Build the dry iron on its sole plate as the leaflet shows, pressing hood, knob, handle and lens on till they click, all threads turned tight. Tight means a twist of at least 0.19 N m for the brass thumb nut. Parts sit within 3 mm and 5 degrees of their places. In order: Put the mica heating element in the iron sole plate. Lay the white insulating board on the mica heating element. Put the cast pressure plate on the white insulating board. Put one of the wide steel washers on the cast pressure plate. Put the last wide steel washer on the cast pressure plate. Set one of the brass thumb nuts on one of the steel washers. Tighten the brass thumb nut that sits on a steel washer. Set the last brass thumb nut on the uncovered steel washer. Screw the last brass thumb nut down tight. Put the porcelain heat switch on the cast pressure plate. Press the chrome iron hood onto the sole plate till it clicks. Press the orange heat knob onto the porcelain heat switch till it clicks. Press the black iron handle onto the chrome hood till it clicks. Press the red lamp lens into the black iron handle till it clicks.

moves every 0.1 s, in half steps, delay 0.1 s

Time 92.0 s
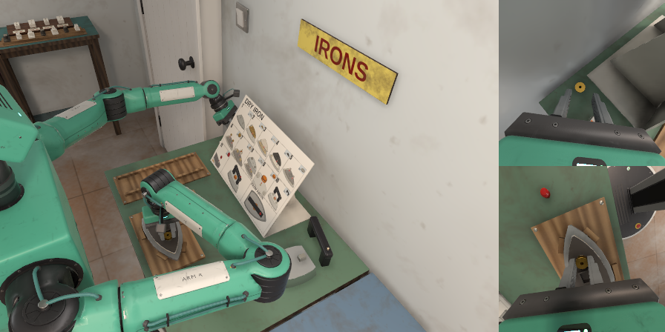C542 R449724416500600500402500478022e516667352 L501724548557579478465500406040e386673518

R501498498500618500500
R499498497500618500500
R499498497502618501500e497516497
R499498497502618501500
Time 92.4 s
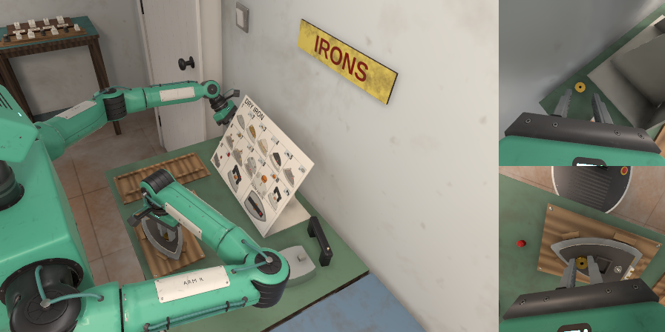C542 R449724416500600500422500562022e515672352 L501724548557579478465500406040e386673518

R499498497500618500500
R499498497500618500500
R499498497502616501500
R499498497502610501511
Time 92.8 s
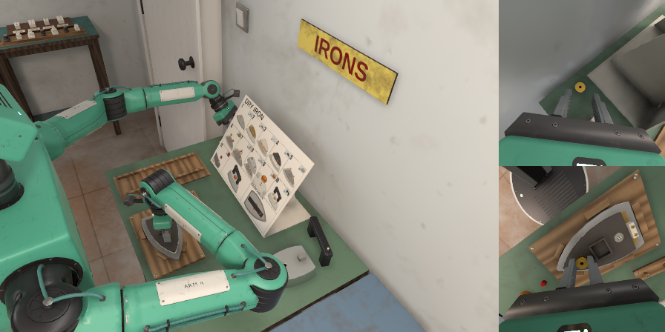C542 R449724416500600500499500600022e514676351 L501724548557579478465500406040e386673517

R499498497502572501500
R499498497500522500500
R501498498500460500500
R499500497500408500500
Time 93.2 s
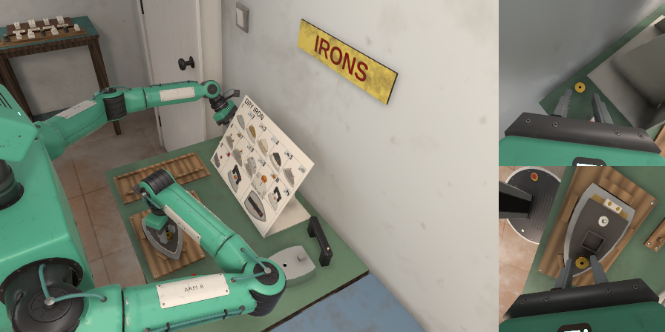C542 R449724416500600500535500594033e513680351 L501724548557579478465500406040e386673517

R499500497500386500500
R499498497500382500500
R501498498500382500500e506468502
R499498497501382498500
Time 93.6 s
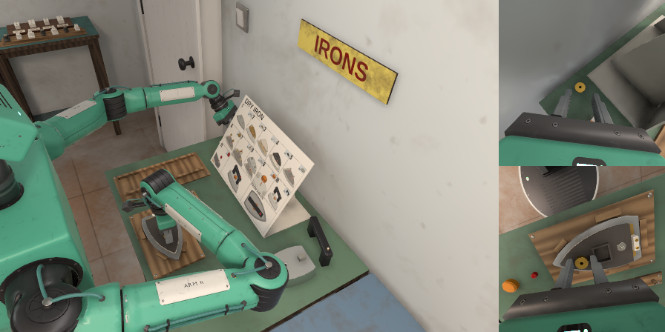C542 R449724416500600500454500589033e514675351 L501724548557579478465500406040e386673517

R499498497501382498500
R499498497500382500500
R501498498500382500500
R501500496500382500500
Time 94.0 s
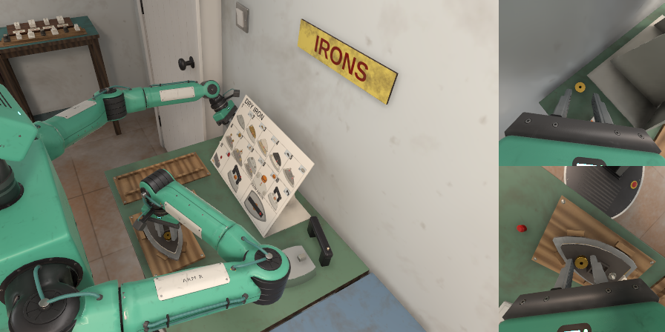C542 R449724416500600500402500520033e515669352 L501724548557579478465500406040e386673517

R499498497500382500500
R499498497500382500500
R499498497500382500500
R499498497500382500500
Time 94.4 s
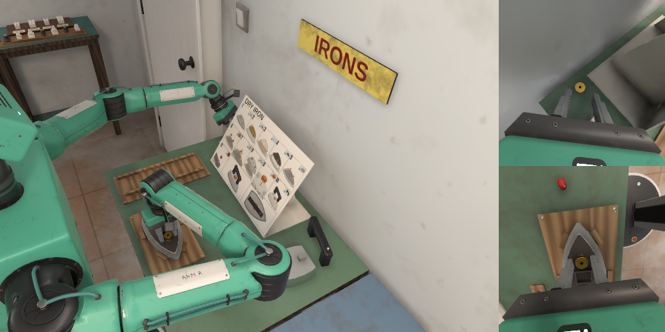C542 R449724416500600500423500436033e516665352 L501724548557579478465500406040e386673517

R499498497500382500500
R499500497500382500500
R501498498501382498500
R501498498501382498500
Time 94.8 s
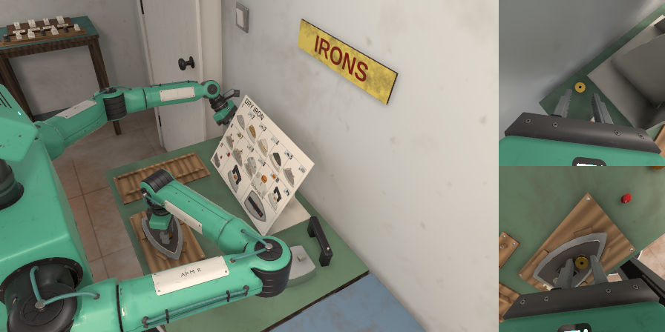C542 R449724416500600500501500400033e516662353 L501724548557579478465500406040e386673517

R499498497498382499500
R499498497498382499500
R499498497500382500500e499484502
R499500497500382500500
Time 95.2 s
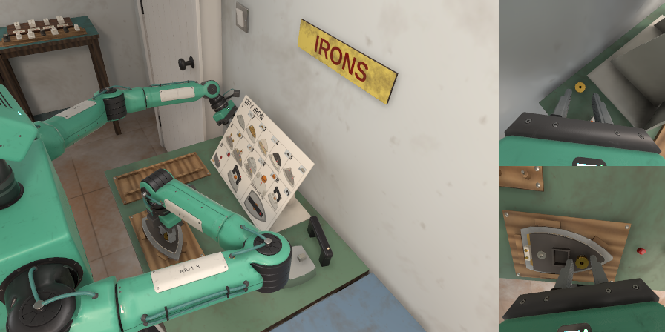C542 R449724416500600500578500438033e516659353 L501724548557579478465500406040e386673517

R499500496500382500500
R499498497500382500500
R501498498500382500500
R501498498501390498500
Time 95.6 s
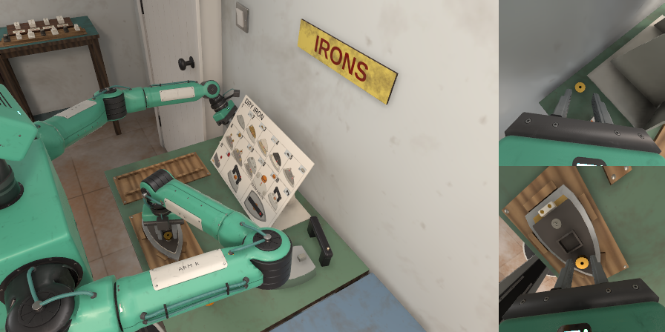C542 R449724416500600500598500522033e516656354 L501724548557579478465500406040e386672517

R499498497501430498500
hold
R499500497500496500500
hold
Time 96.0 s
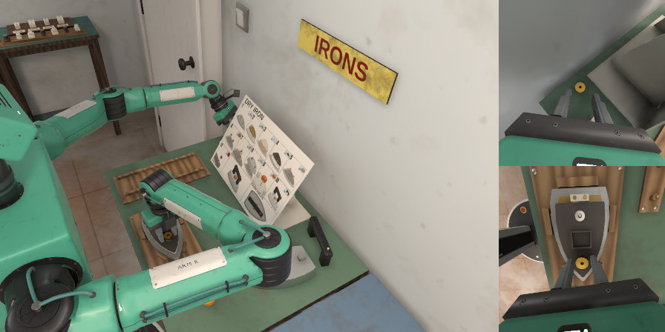C542 R449724416500600500580500560033e516654354 L501724548557579478465500406040e386672517

hold
R499498497500550500482
R499498497500600500500e503506497
R499498497500616500500
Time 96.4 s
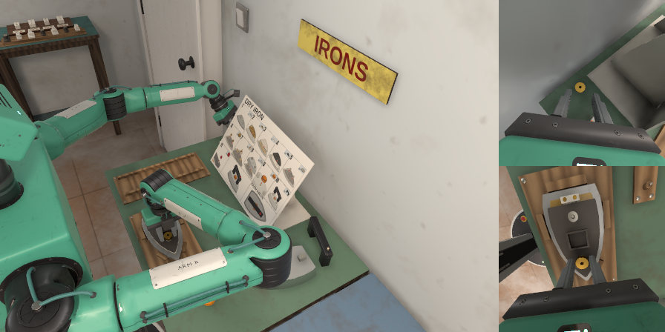C542 R449724416500600500592500538024e516655354 L501724548557579478465500406040e386672517

R499498497500618500500
R499498497502618501500
R499498497502618501500
R499498497502618501500
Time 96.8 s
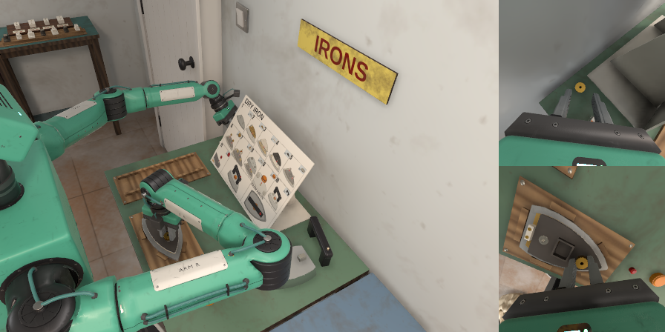C542 R449724416500600500588500453022e516657354 L501724548557579478465500406040e386673517

R499498497502618501500
R499498497502618501500e502514494
R499498497502618501500
R499498497502616501500
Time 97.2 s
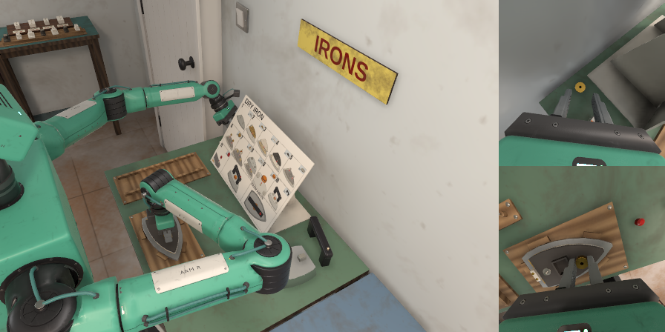C542 R449724416500600499519499402022e516660353 L501724548557579478465500406040e386673517

R499498497502616501500
R499498497502618501500
R499498497502618501500e499512497
R499498497503618499500
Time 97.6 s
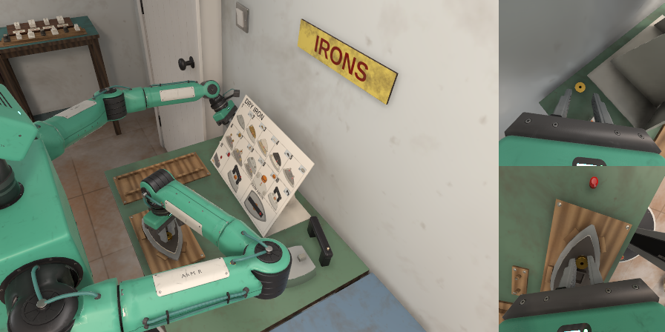C542 R449724416500600499436499423022e516664353 L501724548557579478465500406040e386672517

R499498497503618499500
R501498498502618501500
R501498498502618501500
R501498498500618500500
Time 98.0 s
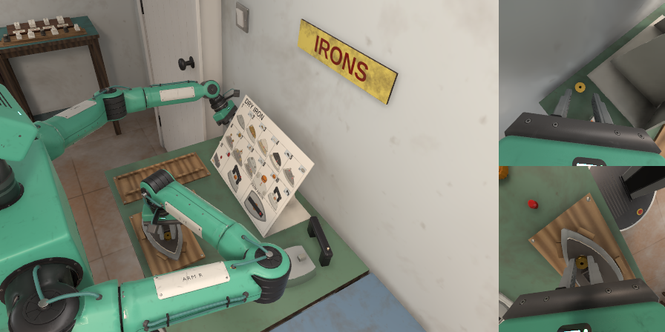C542 R449724416500600500400500501022e515667352 L501724548557579478465500406040e386673517

R501498498500618500500
R499498497502618501500
R499498497502618501500
R499498497500618500500e496518499
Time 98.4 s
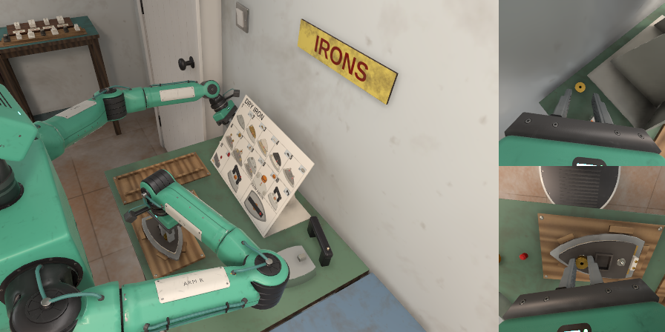C542 R449724416500600500438500578022e515673351 L501724548557579478465500406040e386673517

R499498497500618500500
R499498497502618501500
R499498497502610501511
R499498497502572501500
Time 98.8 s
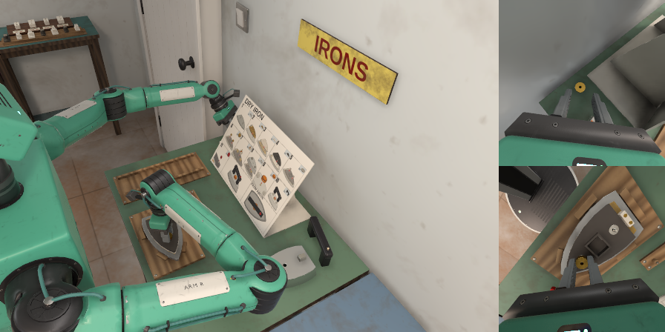C542 R449724416500600500521500598026e514677351 L501724548557579478465500406040e386672517

R499500497500522500500
R501500498500458500500
R501498498500408500500
R499498497500386500500
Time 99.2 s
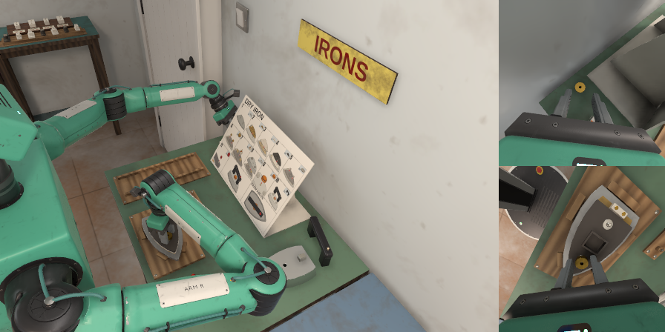C542 R449724416500600500519500598033e514679351 L501724548557579478465500406040e386672517

R499498497500382500500
R499498497501382498500
R499498497501382498500
R499498497500382500500
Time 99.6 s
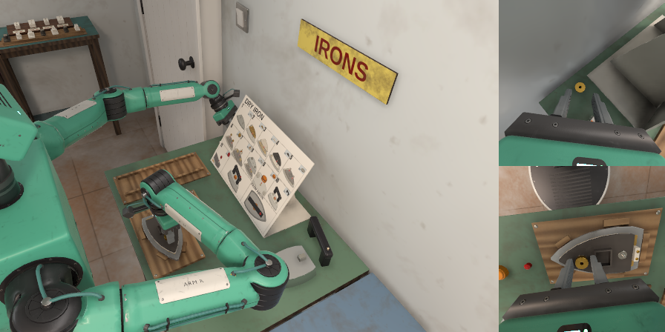C542 R449724416500600500436500577033e515674351 L501724548557579478465500406040e386672517

R499500497500382500500
R501498498500382500500
R501498498500382500500
R499500497500382500500e504474501
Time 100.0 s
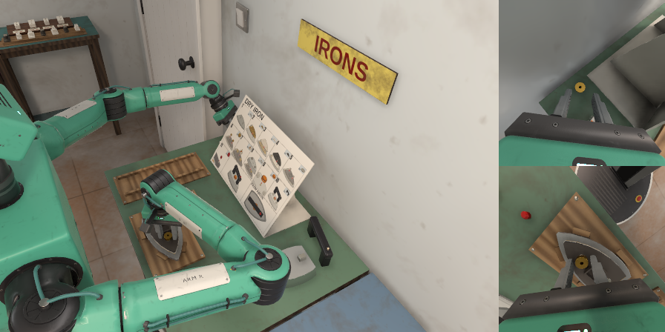C542 R449724416500600500400500498033e515669352 L501724548557579478465500406040e386672517

R499498497500382500500
R499498497500382500500
R499498497500382500500
R499498497500382500500
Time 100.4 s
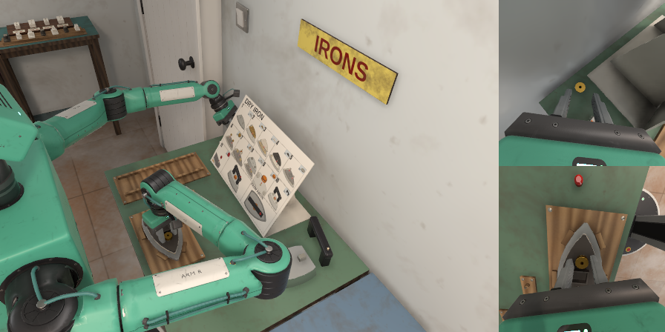C542 R449724416500600500438500421033e516664353 L501724548557579478465500406040e386673517

R499498497500382500500
R501498496501382498500
R499498496501382498500
R499498497500382500500
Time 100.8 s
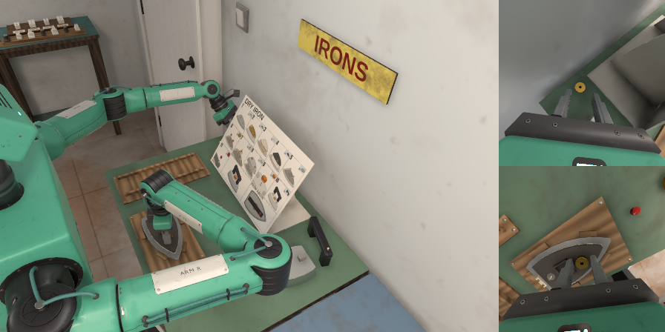C542 R449724416500600500522500403033e516661353 L501724548557579478465500406040e386673517

R498500499498382499500
R501500498498382499500
R499498497500382500500
R499498497500382500500
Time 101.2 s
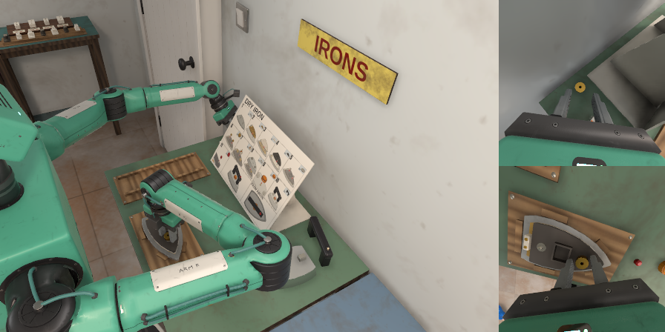C542 R449724416500600500590500456033e516658354 L501724548557579478465500406040e386673517

R499498497500382500500e499480504
R501498498500382500500
R501498498500390500500
R499498497500430500500
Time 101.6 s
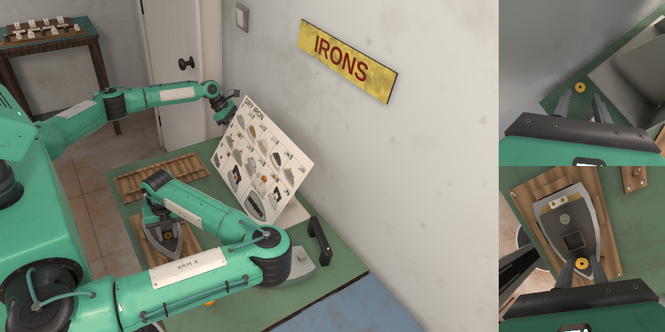C542 R449724416500600500591500542033e516654354 L501724548557579478465500406040e386673517

hold
R499500497501496498500
hold
hold
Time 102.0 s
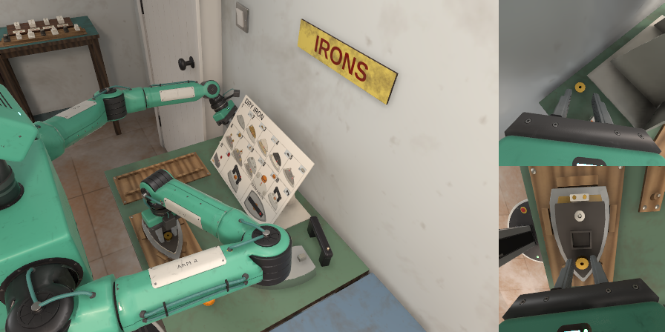C542 R449725416500600500580500560033e516654354 L501724548557579478465500406040e386673517

R501498496500550500482
R501498496500600500500
R499498497502616501500
R499498497502616501500
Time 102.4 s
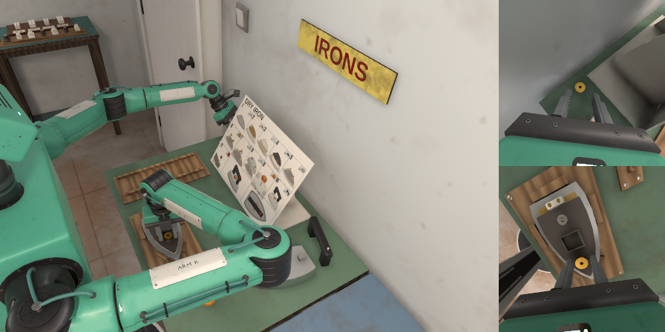C542 R449724416500600500599500516033e516655354 L501724548557579478465500406040e386673517

R499500497500618500500
R499500497500618500500
R499498497502618501500
R499498497502616501500e501508496
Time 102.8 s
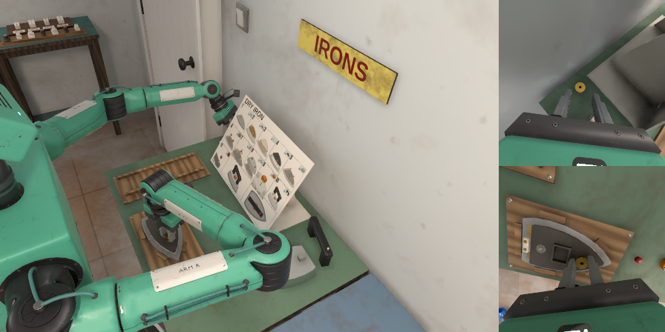C542 R449724416500600500575500434023e516658354 L501724548557579478465500406040e386673517

R499498497502616501500
R499498497502618501500
R499498497502618501500
R499498497502618501500
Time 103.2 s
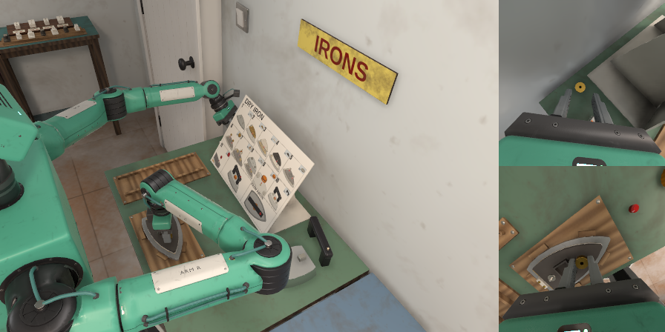C542 R449725416500600500497500400023e516660353 L501724548557579478465500406040e386673517

R499498497502618501500
R499498497502618501500
R499498497500618500500
R499498497500616500500
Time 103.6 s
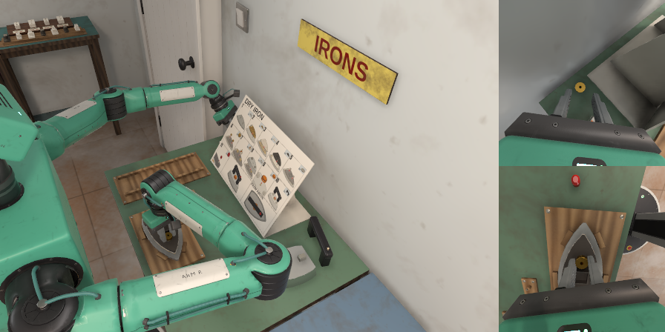C542 R449725416500600500420500440023e516665352 L501724548557579478465500406040e386673517

R499498497500616500500
R499498497502618501500
R499498497502618501500e499514496
R499498497500618500500
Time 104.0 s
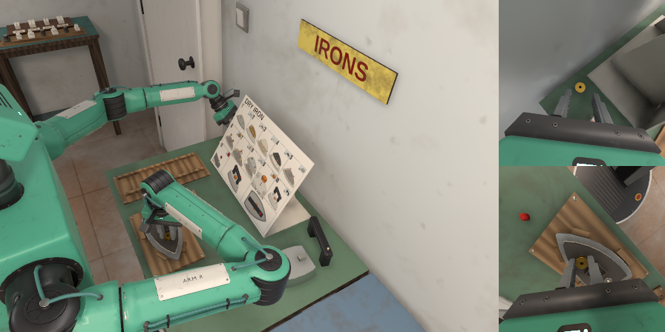C542 R449725416500600500403500523023e515669352 L501724548557579478465500406040e386673517

R499498497500618500500
R499498497500618500500
R499498497502618501500
R499498497502616501500
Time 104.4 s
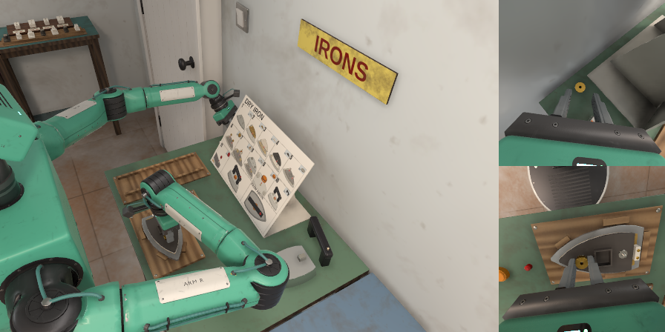C542 R449725416500600500457500590023e515673352 L501724548557579478465500406040e386673517

R499498497502616501500
R499498497502610501510
R498498499500574500500
R498498499500524500500
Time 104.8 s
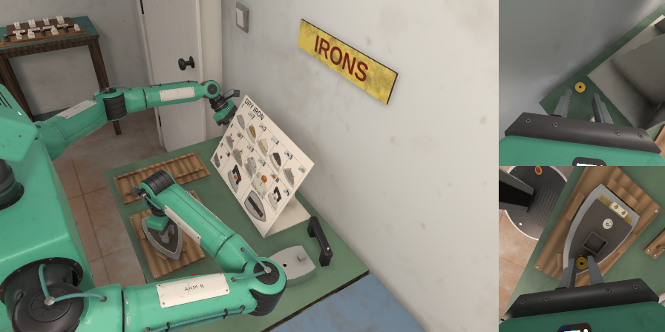C542 R449725416500600500536500593032e514679351 L501724548557579478465500406040e386673517

R499500497500460500500
R499500496500408500500
R501498498500388500500
R501498498500384500500e506472500
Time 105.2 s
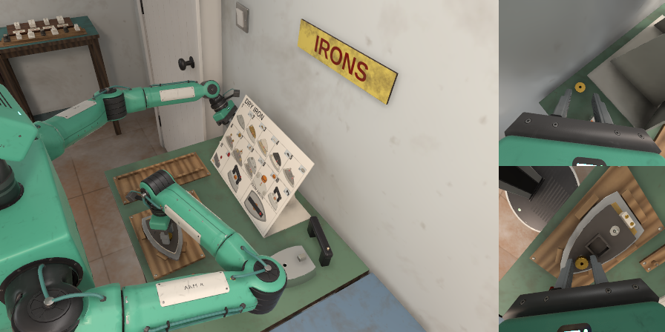C542 R449725416500600500498500600033e514678351 L501724548557579478465500406040e386673517

R499498497500384500500
R499498497500384500500
R499498497500384500500
R499500496500384500500
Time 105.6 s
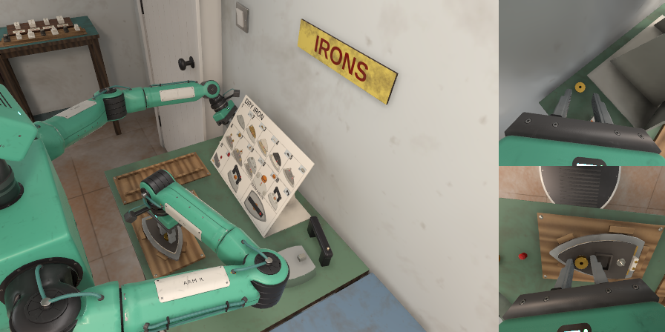C542 R449725416500600500422500562033e515672352 L501724548557579478465500406040e386673517

R499498497500384500500
R501498498500384500500
R501498498500384500500
R499498497500384500500
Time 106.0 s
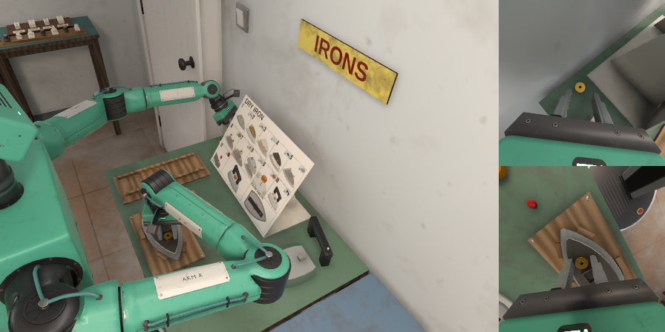C542 R449725416500600500402500480033e515668352 L501724548557579478465500406040e386673517

R499498497500384500500e501478503
R499500497500384500500
R499498497500384500500
R499498497500384500500
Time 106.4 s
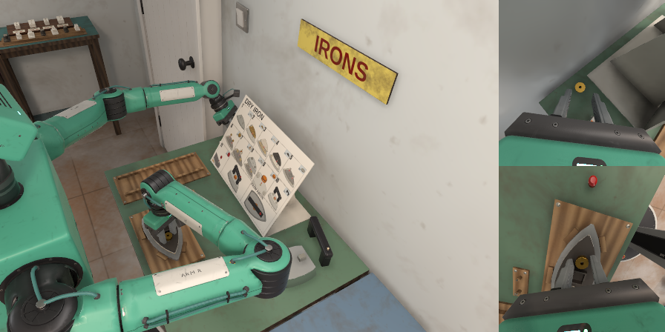C542 R449725416500600500453500412033e516663353 L501724548557579478465500406040e386672517

R501498498500384500500
R499498497500384500500
R499498497500384500500
R499500497500384500500
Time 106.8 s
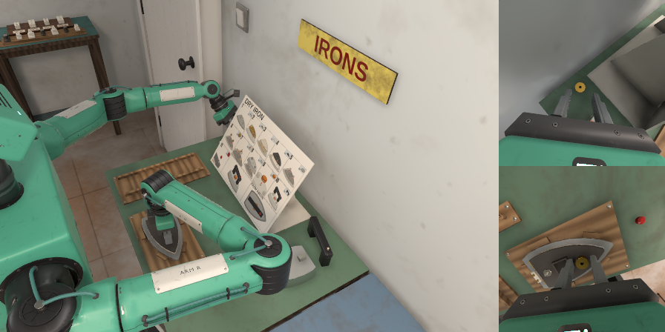C542 R449725416500600500537500407033e516660353 L501724548557579478465500406040e386672517

R499500497501384498500
R501498498501384498500
R499498497500384500500
R499498497498392499500
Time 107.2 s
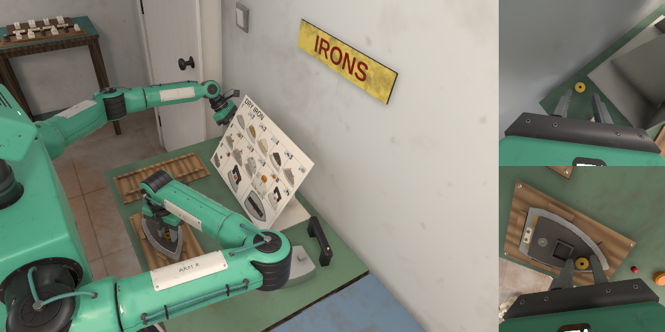C542 R449725416500600500595500469033e516657354 L501724548557579478465500406040e386672517

R501498496498432499500e499484504
R501498498500476500500
R499498497
hold
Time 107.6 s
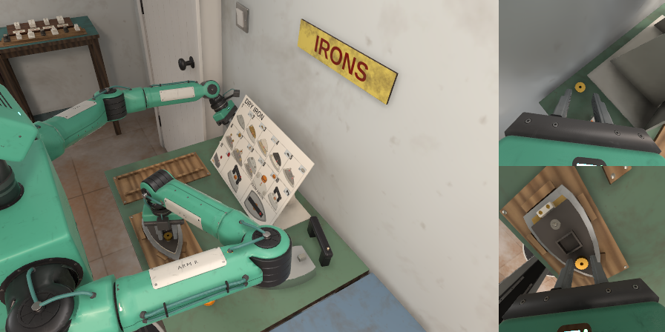C542 R449725416500600500599500510033e516655354 L501724548557579478465500406040e386673517

R499500497500500500500
hold
R499498497500524500482
R499498497500566500500
R499498497502594501500
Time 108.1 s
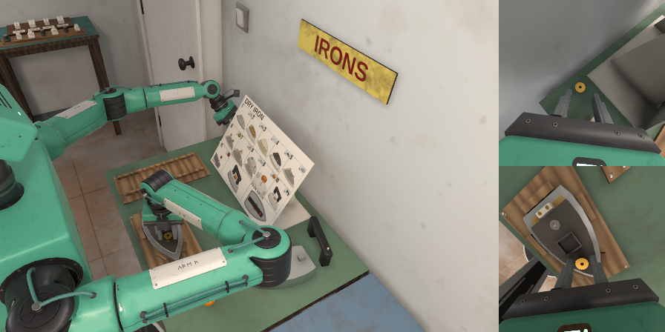C542 R449725416500600500600500503032e516655354 L501724548557579478465500406040e386673517

R499500496502604501500
R499500497500604500500
R499500497500604500500
R499500497502606501500
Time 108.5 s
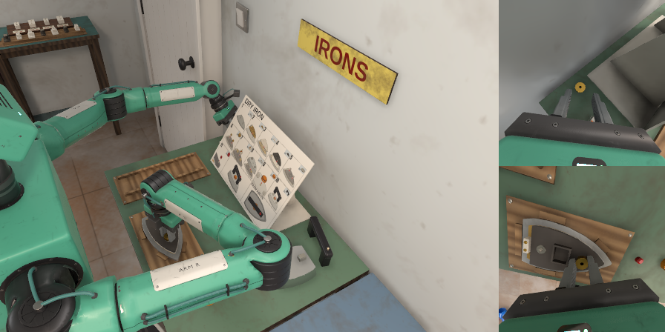C542 R449725416500600500576500435022e516658354 L501724548557579478465500406040e386673517

R499500497502606501500
R499500497502604501500
R499500497502604501500
R499500497502604501500
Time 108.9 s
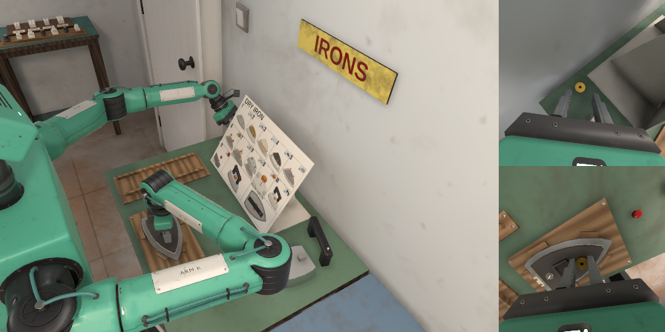C542 R449725416500600499507499400022e516661353 L501724548557579478465500406040e386673517

R499500497502606501500e499512497
R498500499502606501500
R498500499502604501500
R498500499503604499500
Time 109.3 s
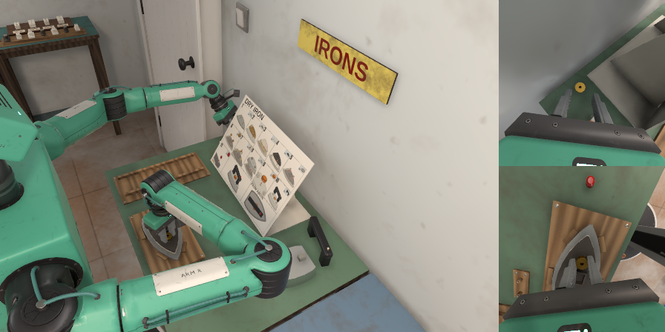C542 R449725416500600499434499425022e516664353 L501724548557579478465500406040e386673517

R498500499503606499500
R500500500502594501500
R500498500502572501500
R500498500502558501500
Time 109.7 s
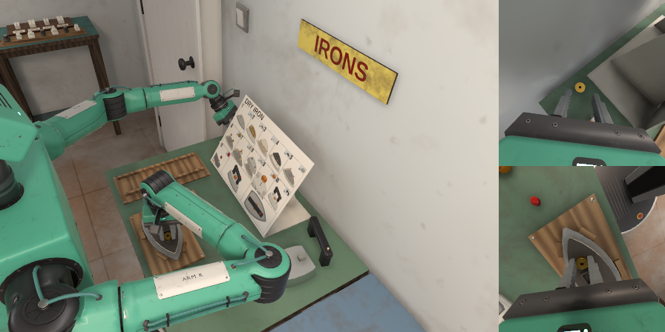C542 R449725416500600499400500491022e515668352 L501724548557579478465500406040e386673517

R500498500502556501500
R500498500502556501500
R500498500503554499500
R500498500503554499500e501504498
